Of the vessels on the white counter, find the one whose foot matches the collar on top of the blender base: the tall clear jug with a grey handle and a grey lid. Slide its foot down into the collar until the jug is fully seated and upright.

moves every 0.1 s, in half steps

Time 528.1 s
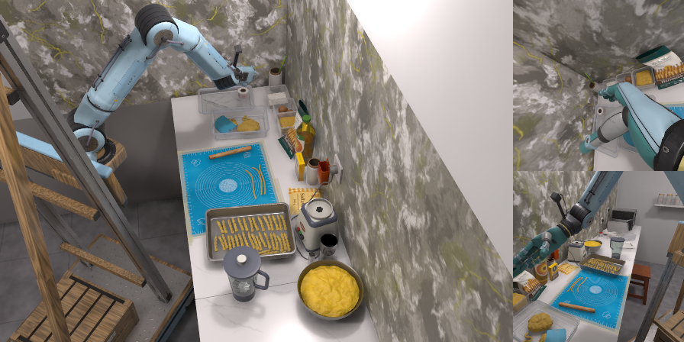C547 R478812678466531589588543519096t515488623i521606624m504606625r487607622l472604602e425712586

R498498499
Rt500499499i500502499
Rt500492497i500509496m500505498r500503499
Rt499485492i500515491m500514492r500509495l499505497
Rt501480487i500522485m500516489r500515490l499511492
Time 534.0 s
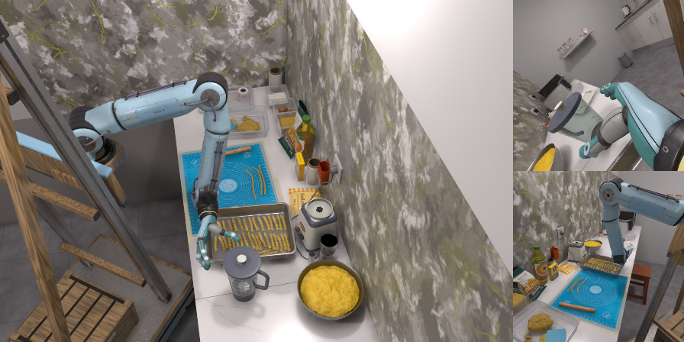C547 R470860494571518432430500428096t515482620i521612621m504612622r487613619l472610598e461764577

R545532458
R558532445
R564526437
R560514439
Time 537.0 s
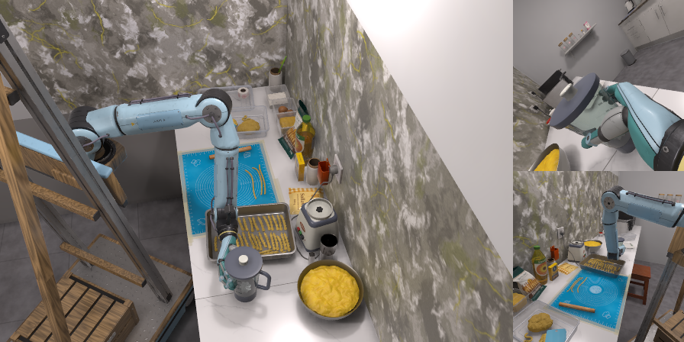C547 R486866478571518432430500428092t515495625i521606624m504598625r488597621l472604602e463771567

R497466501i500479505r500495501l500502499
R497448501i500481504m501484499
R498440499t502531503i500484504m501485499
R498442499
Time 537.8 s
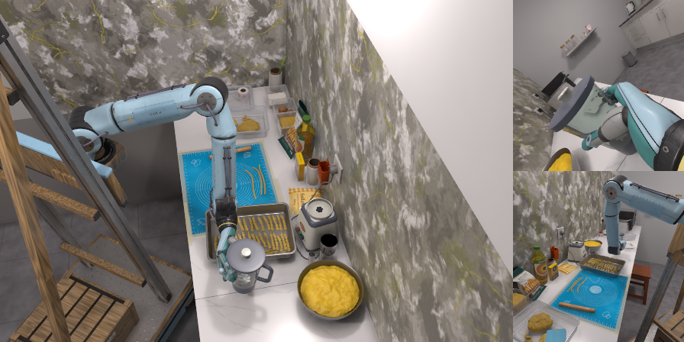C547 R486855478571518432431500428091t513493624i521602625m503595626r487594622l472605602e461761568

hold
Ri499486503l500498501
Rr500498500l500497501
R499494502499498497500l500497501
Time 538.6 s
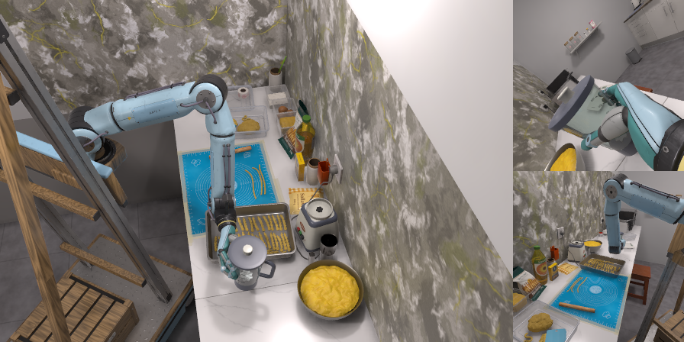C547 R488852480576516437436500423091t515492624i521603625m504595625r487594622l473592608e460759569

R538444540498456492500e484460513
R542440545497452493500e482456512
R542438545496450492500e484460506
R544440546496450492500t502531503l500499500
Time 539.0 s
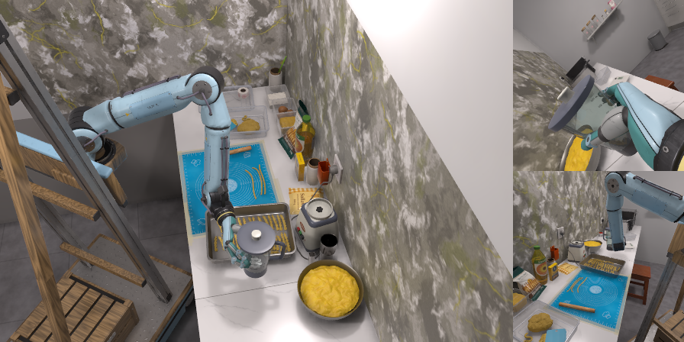C547 R495843487589513457456501410091t515492624i521603625m504595625r487594622l472595607e457753572

R546442547496450492500
R548444546497448493500
R548446546498448496500l500503499
R551448543498448496500
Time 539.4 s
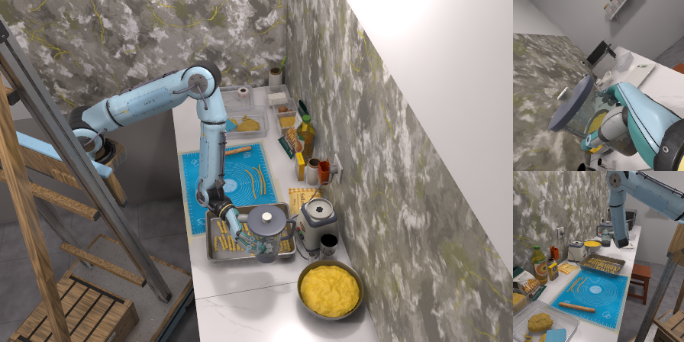C547 R504834496598509483483500402091t514492624i521603625m504595625r487594622l473591608e455747572

R552450541498448499500
R553452540498448499500
R553454540500448500500
R554458541500448500500
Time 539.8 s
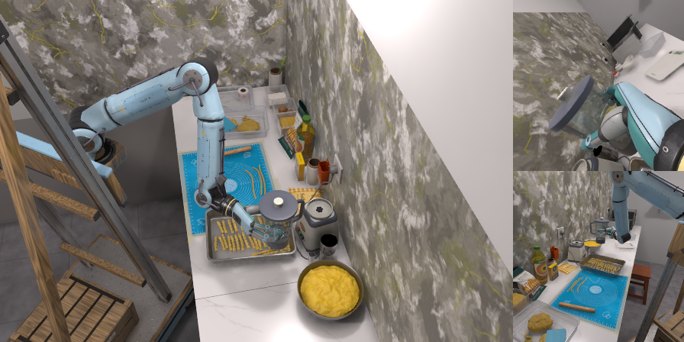C547 R513827504599508511511500401091t514492624i521603625m504595625r487594622l472595607e453743569

R556458539500448500500
R557462540500448500500
R557466540500448500500
R557468540498450499500e500504478
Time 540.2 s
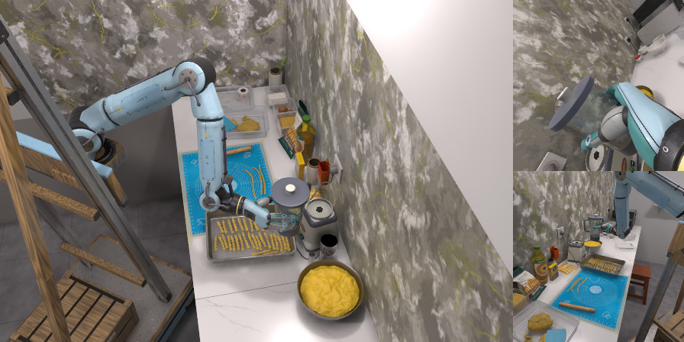C547 R522822511592508538538500408091t514492624i521603625m504595625r487594622l472595607e452740565

R557470540498450499500i499487503m501488500l500499500e504510479
R559476541498448499500e507516478
R559478541500448500500e510520473
R559484541500448500500l500502500e513528473
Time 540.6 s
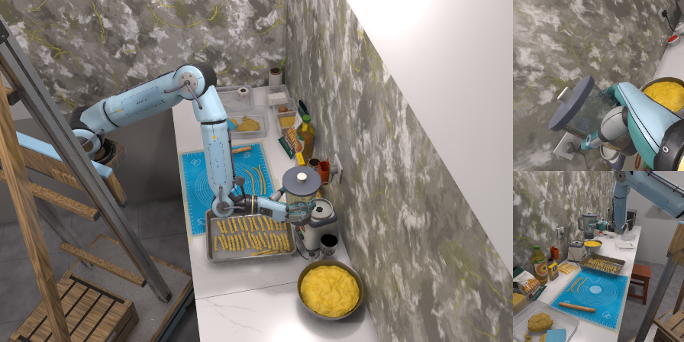C547 R531818519578508562562499422091t514492624i520603625m504595626r487594622l473594607e452742561

R561488543500448500500
R561492543500450500500
R561496543500450500500l500499501
R558500543500450500500
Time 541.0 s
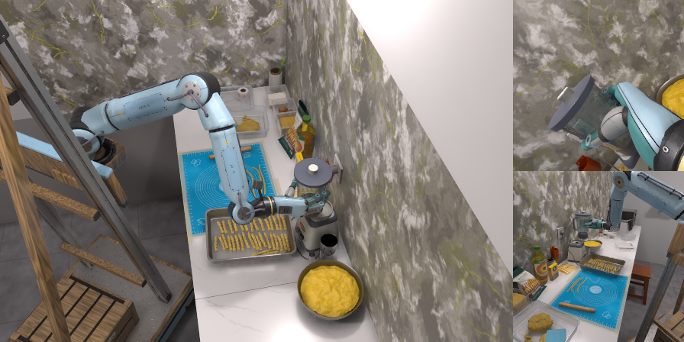C547 R540817527558508581582500442091t514492624i520603625m504595626r487594622l473594607e455748557

R554504541500454500500
R547504534500460500500
R534504528500470500500
R522502517500480500500
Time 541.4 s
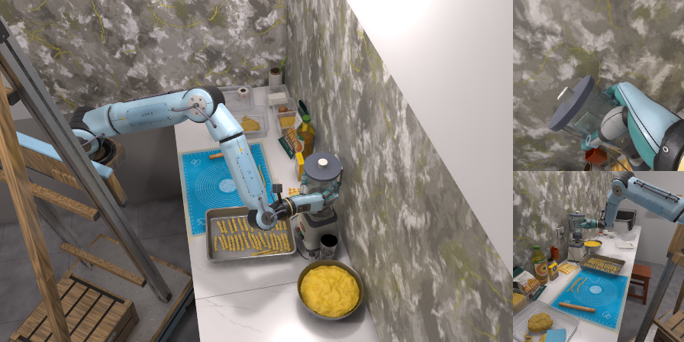C547 R548818533537508593593500463091t514492624i520603625m504595626r487594622l472594607e458756552

hold
hold
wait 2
Rt502530503i500488502l500501500
hold
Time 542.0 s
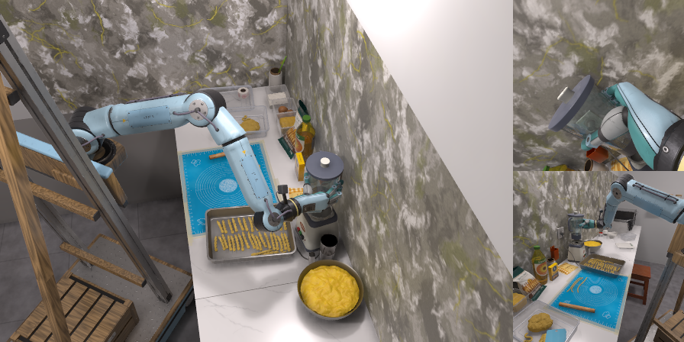C547 R549819534533508594594500467091t514492624i521603625m504595626r487594622l472595607e459758551

R498500499
R498510496
R497520493
R497526493
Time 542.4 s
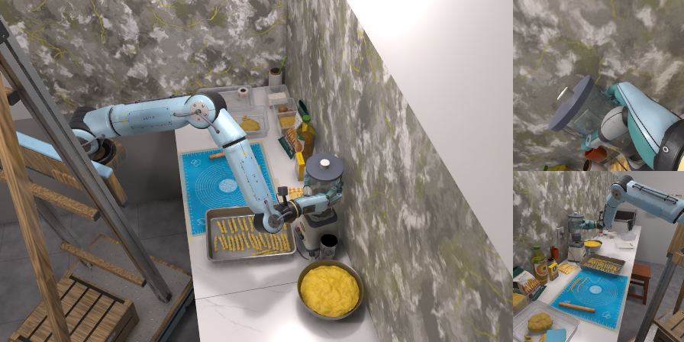C547 R549821534533508594594500467091t514492624i521603625m504594626r487594622l472594607e459759551

R497528493
R498526496
R497522498
R498520499
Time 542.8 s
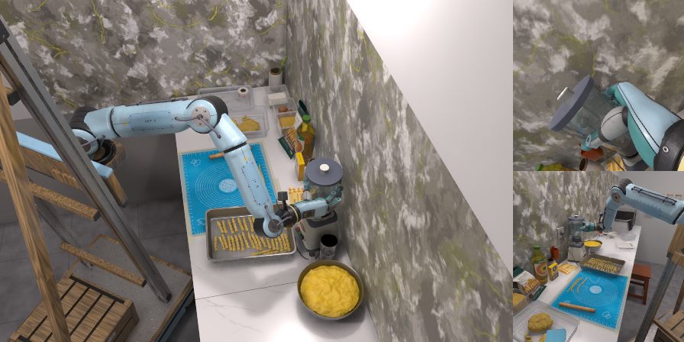C547 R549825533533508594594500467091t514492624i521603625m504594626r487594622l472594607e460763550

R497520501e506520502
R497520501e507522500
R497514501e506518502
hold
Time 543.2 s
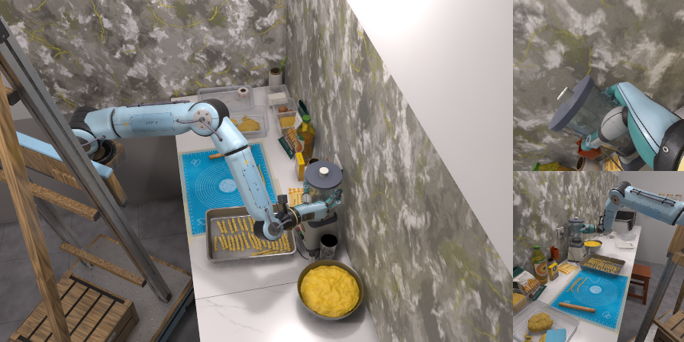C547 R549829533533508594594500467091t514492624i521603625m504594626r487594622l472594607e461766550

R498502499498500499500
hold
Rt503530504i499489503
hold
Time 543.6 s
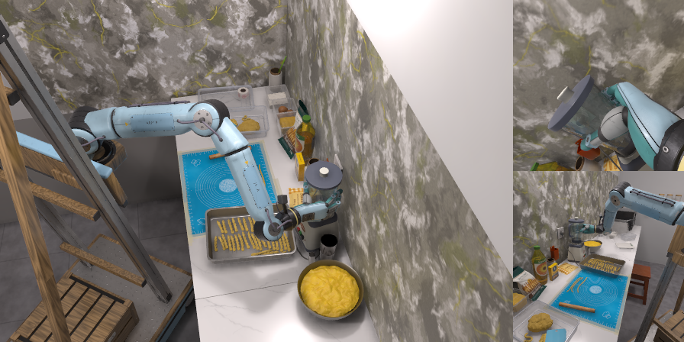C547 R549829533533509594594499467091t515492624i521602625m504594626r487593622l472594607e461766550

hold
R497498501t500515503i500495501m500494500r500499500
R497496501t499500500i500499500m500499500r500499500l500501500
Rt499499500i501500500m500499500r500501500
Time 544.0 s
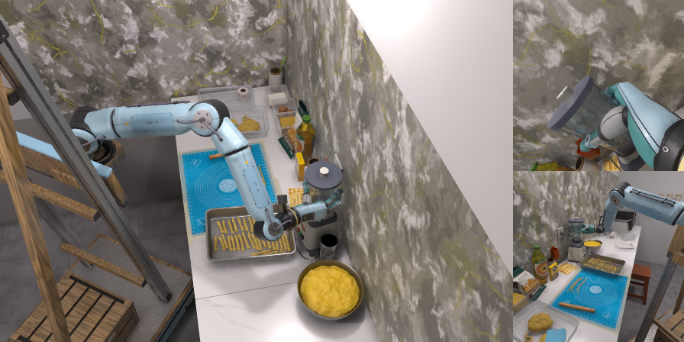C547 R549829533533509594594499467095t515489623i521603625m504595626r487593622l472595607e461766550

R498494499t499500500i500501500m500501500
R498492499t500502500r500502500l500501499
R497492498t500500499i500502499m500502500r500502500l500502499
R493492488t501496497i500505498m500506500r500506500l500505498
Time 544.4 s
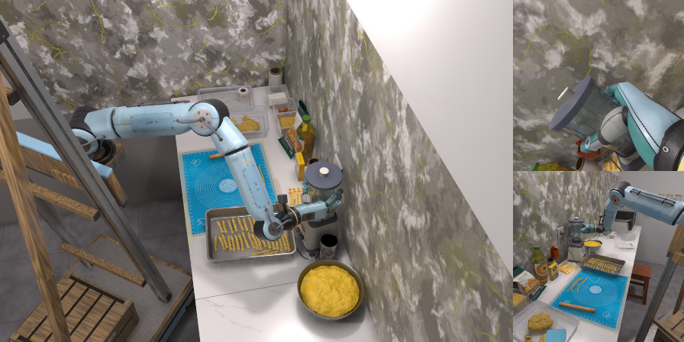C547 R549829533533509594594499467096t515489623i521604625m504597626r487595622l472596606e461766550

R485494476t500490495i500508496m500512499r500510500l500508496
R478494454t500492496i500506497m500514497r500513498l500508495
R469492434m500510496r500512496l500506496
R465488419t500499500l500506496
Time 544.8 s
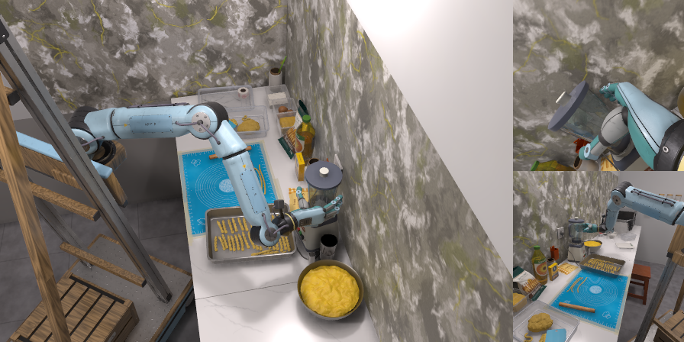C547 R546828526533509594594499467096t515481618i521611621m504611623r487610619l473602603e460766546

R460484409t500501501
R463480408
R465476412
R471478428
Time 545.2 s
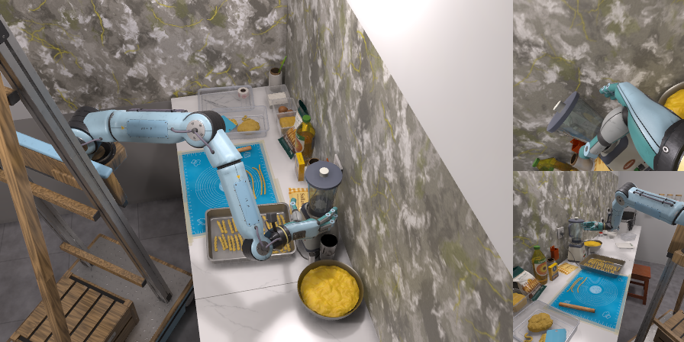C547 R540825512533509594594499467096t515482620i521611621m504612622r487612618l473604602e458766537

R478480447e492504468
R488488468e497506483
R494492484
hold
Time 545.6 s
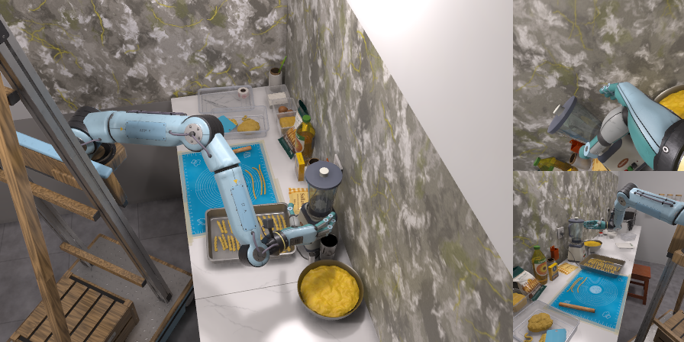C547 R538824507533509594594499467096t515482620i521611621m504612622r487612618l473604602e457766533

R497496498
hold
hold
hold
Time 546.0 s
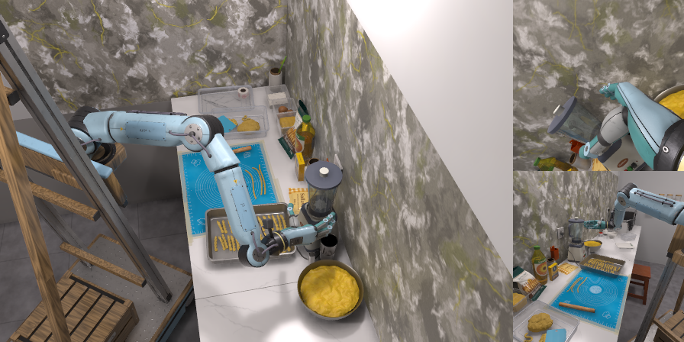C547 R538823506533509594594499467096t515482620i521611621m504612622r487612618l473604602e457766533

hold
hold
hold
hold
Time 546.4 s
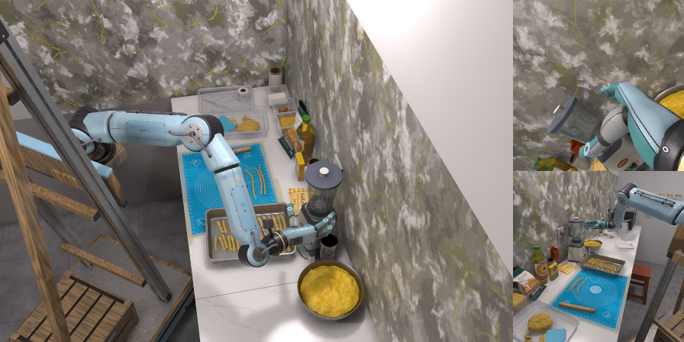C547 R538823506533509594594499467096t515482620i521611621m504612622r487612618l473604602e457766533

done
